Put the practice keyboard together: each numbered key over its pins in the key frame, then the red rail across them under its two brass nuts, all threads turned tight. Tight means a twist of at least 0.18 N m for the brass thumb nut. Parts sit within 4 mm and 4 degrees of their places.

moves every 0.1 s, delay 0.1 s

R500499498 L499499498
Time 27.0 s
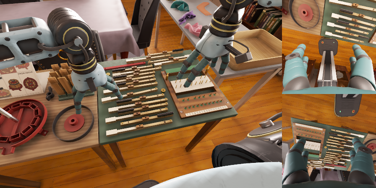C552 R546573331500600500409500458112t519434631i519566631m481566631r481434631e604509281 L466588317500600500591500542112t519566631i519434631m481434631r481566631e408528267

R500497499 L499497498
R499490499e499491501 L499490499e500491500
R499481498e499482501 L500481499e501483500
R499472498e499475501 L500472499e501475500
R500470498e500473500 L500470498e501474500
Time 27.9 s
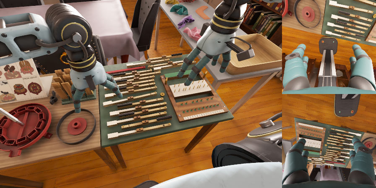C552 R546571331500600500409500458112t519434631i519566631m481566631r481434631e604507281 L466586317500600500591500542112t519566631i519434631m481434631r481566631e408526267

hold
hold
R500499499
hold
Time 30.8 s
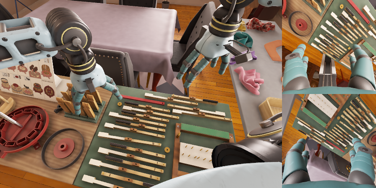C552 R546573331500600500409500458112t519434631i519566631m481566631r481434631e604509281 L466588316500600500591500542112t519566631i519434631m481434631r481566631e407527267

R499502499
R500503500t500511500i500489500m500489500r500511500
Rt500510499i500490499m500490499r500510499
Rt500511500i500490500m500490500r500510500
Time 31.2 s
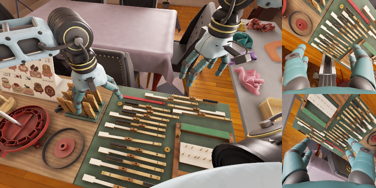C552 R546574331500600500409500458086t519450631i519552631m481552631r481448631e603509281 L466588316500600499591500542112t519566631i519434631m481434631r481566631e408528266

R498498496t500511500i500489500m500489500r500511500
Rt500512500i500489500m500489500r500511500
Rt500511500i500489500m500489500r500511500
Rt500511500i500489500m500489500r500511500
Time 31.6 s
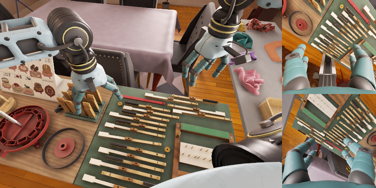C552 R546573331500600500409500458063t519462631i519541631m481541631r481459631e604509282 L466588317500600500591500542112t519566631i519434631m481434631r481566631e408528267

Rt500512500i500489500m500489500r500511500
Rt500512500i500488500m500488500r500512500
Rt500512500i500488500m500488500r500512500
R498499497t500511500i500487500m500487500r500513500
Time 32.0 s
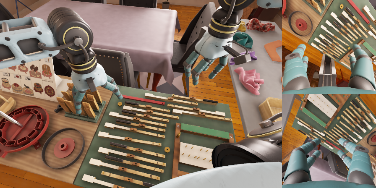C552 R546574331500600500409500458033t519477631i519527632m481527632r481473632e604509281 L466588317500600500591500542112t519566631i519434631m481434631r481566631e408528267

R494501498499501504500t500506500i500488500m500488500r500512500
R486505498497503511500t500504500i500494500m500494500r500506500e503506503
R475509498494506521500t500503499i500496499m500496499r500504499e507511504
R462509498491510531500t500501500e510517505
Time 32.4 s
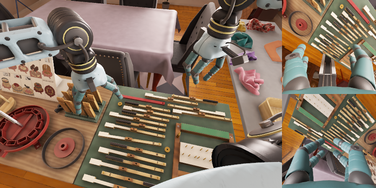C552 R542575330489599497409489461019t519483631i519518631m481518631r481482631e605510282 L466588317500600500591500542112t519566631i519434631m481434631r481566631e408528267

R450506501489515540500t500501500i500498500m500498500r500502500e513524507
R442500508487522548500i500499500m500499500r500501500e515531509
R439492520485530553500e516537511
R443487535482539556500e515542513
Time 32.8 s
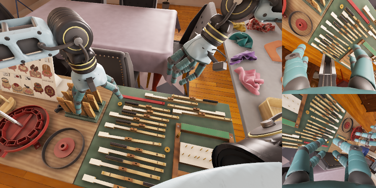C552 R519575334434574492426433492017t519484631i519517631m481517631r481483631e609519285 L466588317500600500591500542112t519566631i519434631m481434631r481566631e408528267

R455488553478548555500e513548515
R473500569472556551500e510550516
R493524578466563542500e506555518
R511560575458567530500
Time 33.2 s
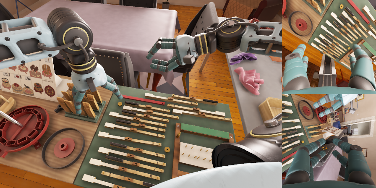C552 R509574354408533523479412544017t519484631i519517631m481517631r481483631e613536290 L466588317500600500591500542112t519566631i519434631m481434631r481566631e408528267

R523595559452566517500
R528623534447562503500
R527632509447554490500e483553526
R519616496452542480500e474550531
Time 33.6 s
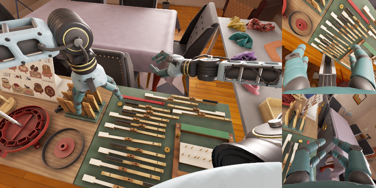C552 R518611372437549560537451579017t519484631i519517631m481517631r481483631e610554297 L466588316500600500591500542112t519566631i519434631m481434631r481566631e408528267

R506584494460527473500e466539538
R493551493465513470500e458528543
R483526487467502471500e453517544
R479508479469494473500e452508541
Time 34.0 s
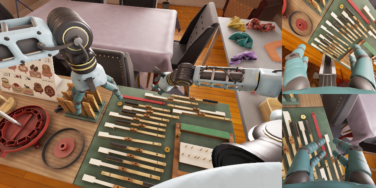C552 R519635370472587541545475586017t519484631i519517631m481517631r481483631e598565310 L466588316500600500591500542112t519566631i519434631m481434631r481566631e408527266

R479495474471489476500e454500536
R482487473475486479500e459494530
R487484476479487483500e464493524
R493485481485489487500e474492517
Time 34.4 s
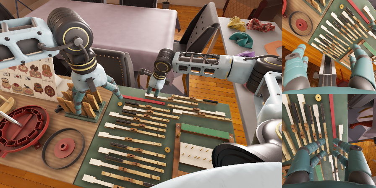C552 R514633361493599509528493596017t519484631i519517631m481517631r481483631e585564320 L466588316500600500591500542112t519566631i519434631m481434631r481566631e408527266

R497489487490493492500
R500493493495496496500
R500497496497498498500
hold
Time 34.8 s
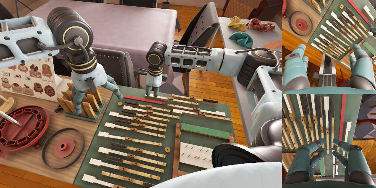C552 R514630357500600500521500598017t519484631i519517631m481517631r481483631e581562323 L466587316500600500591500542112t519566631i519434631m481434631r481566631e408527266

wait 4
R500499498
hold
R499499498
R499499498
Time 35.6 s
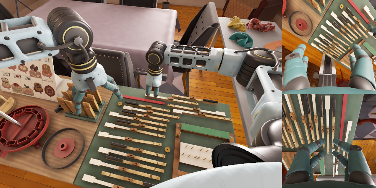C552 R513630357500600500521500598017t519484631i519517631m481517631r481483631e581563323 L466588316500600500591500542112t519566631i519434631m481434631r481566631e408527266

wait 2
R499507497 L484500488
R499518496 L468500477
R498535494 L455499469
R496547494501501500500 L452499466
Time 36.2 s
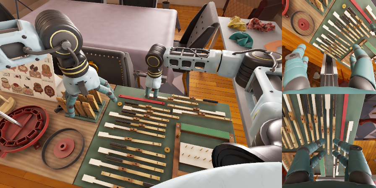C552 R513636357500600499521501598017t519484631i519517631m481517631r481483631e580565323 L458588311500600500591500542112t519566631i519434631m481434631r481566631e400528260

R497557494 L452500466
R499561496e485522499 L453500467
R500556497 L453500467
R500546498 L453500467e472505452
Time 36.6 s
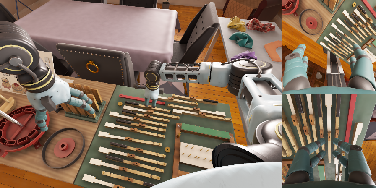C552 R513658356500600499522500598017t519484631i519517631m481517631r481483631e576572322 L440588299500600501591499542112t519566631i519434631m481434631r481566631e388530245

R500532499 L453500466
R500520499 L453500466
R500510499 L453499466
R501504499 L453500467
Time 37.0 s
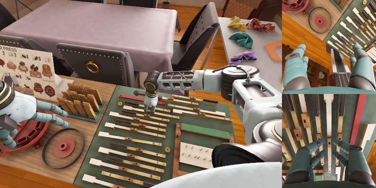C552 R513665356500600500522500598017t519484631i519517631m481517631r481483631e573576322 L424588288501600501591499542112t519566631i519434631m481434631r481566631e380533227

R501501499501500500500 L453500467
L453500467
L453499467
L453499467
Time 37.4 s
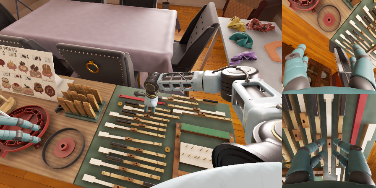C552 R513665356500600501522499598017t519484631i519517631m481517631r481483631e573576322 L408588277501600500591499542112t519566631i519434631m481434631r481566631e377540209

L453500467
L453500467
L454500467
L454500467
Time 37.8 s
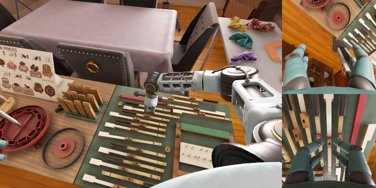C552 R513665356500600501522499598017t519484631i519517631m481517631r481483631e573576322 L394588267501600501591499542112t519566631i519434631m481434631r481566631e379547193

L454500467
L456500469
L469500478
L484499488
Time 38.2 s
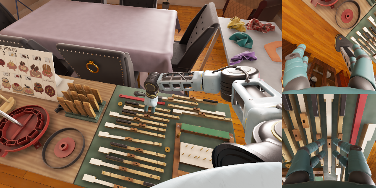C552 R513665356500600501522499598017t519484631i519517631m481517631r481483631e573576322 L379588257501600500591499542112t519566631i519434631m481434631r481566631e384551183

hold
L500499499
hold
hold
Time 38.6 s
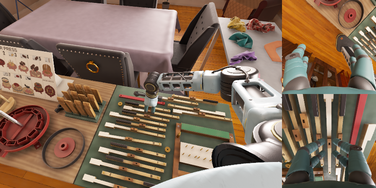C552 R513665356500600501522499598017t519484631i519517631m481517631r481483631e573576322 L378588256500600500591500542112t519566631i519434631m481434631r481566631e384551182

hold
L501499498
hold
hold
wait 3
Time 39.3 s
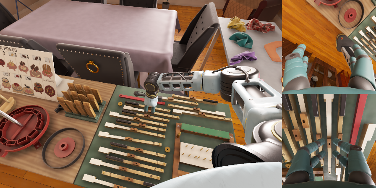C552 R513665356500600501522499598017t519484631i519517631m481517631r481483631e573576322 L378588256500600500591500542112t519566631i519434631m481434631r481566631e384551182

hold
R502506500
R503513500
R503516500
R502514500t500505500i500495500m500495500r500505500
R501510499
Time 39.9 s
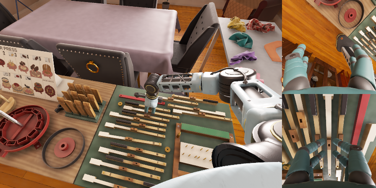C552 R513669356500600500522500598017t519484631i519517631m481517631r481483631e572578322 L378588256500600500591500542112t519566631i519434631m481434631r481566631e384551182

R501506499t500505500i500495500m500495500r500505500
Rt500506500i500495500m500495500r500505500
Rt500501500i500499500m500499500r500505500
Rt500502499i500497499m500497499r500502499
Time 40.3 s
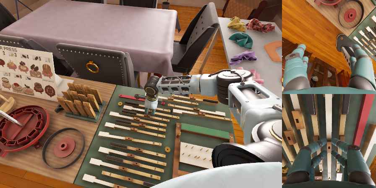C552 R513671356500600501522499598008t519489632i519513632m481513632r481488631e571579322 L378588256500600500591500542112t519566631i519434631m481434631r481566631e384551182

Rt500505497i500491496m500492496r500506497
Rt500508497i500488495m500488495r500509496
Rt500507497m500489496
Rm500490496r500509496
R501496499
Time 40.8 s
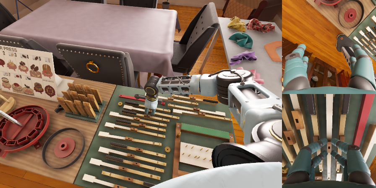C552 R513671356500600501522499598007t519489631i519512631m481511631r481489631e571579322 L378588256500600500591500542112t519566631i519434631m481434631r481566631e384551182

R501488499t500504498i500493497m500494497r500506497
R502476498500498500500
R503463496500493500500i500492497
R508454488499486500500t500505498
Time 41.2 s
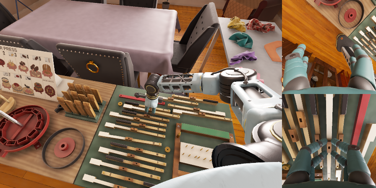C552 R514665355500600501519499598007t519489631i519512631m481512631r481489631e574576322 L378588256500600500591500542112t519566631i519434631m481434631r481566631e384551182

R516450478499478500500t500506498i500491496m500492497r500508497e533472496
R524458466499471500500i500490496m500491497r500509497
R530471457499466500500t500507498
R533485452499464500500
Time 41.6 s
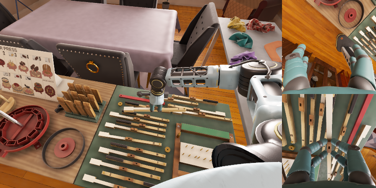C552 R520650346500600501489499599007t519489631i519512631m481511631r481489631e587568319 L378588256500600500591500542112t519566631i519434631m481434631r481566631e384551182

R534494451499462500500
R533498451499462499500r500509496
R533500452499461499500
R533500452499461499500
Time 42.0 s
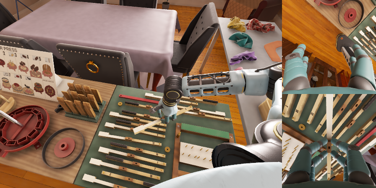C552 R531649330500600501447499585007t519489631i519512631m481511631r481489631e599563311 L378588256500600500591500542112t519566631i519434631m481434631r481566631e384551182

R534501451499461500500
R535501450499462500500
R536500452499463500500
R537502460499465499500 L501499499
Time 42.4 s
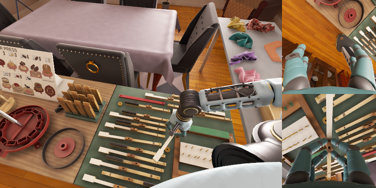C552 R545649312500600501412499548007t519489631i519512631m481511631r481489631e609557300 L378588256500600500591500542112t519566631i519434631m481434631r481566631e383551182

R538505473499469499500
R533509479500477499500
R524511475500485500500
R513510469
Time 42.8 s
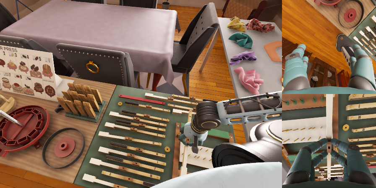C552 R555652304500600501403500523007t519489631i519512631m481511631r481489631e614551291 L378588257500600500591500542112t519566631i519434631m481434631r481566631e383551183

R506509469499497500500t500505498i500491497m500492497r500507497
R502507476i500493497m500494498r500506498
R500506484i500492497
R500504491
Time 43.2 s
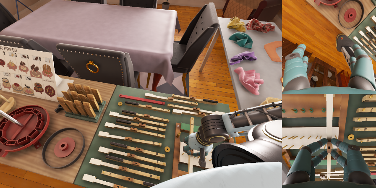C552 R556655297500600500402500522007t519489631i519513631m481512631r481489631e615551291 L378588257500600500591500542112t519566631i519434631m481434631r481566631e383551183

R500502495
R500500498
hold
hold
hold
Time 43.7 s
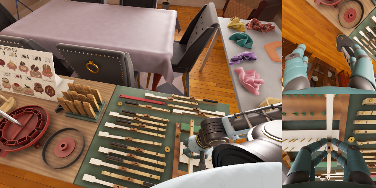C552 R556655295500600500402500522007t519489631i519513631m481512631r481489631e615552291 L378588257500600500591500542112t519566631i519434631m481434631r481566631e383551183

R502501500500498500500
R502501500501497500500
R502502500
R501502500
R501503499500499500500
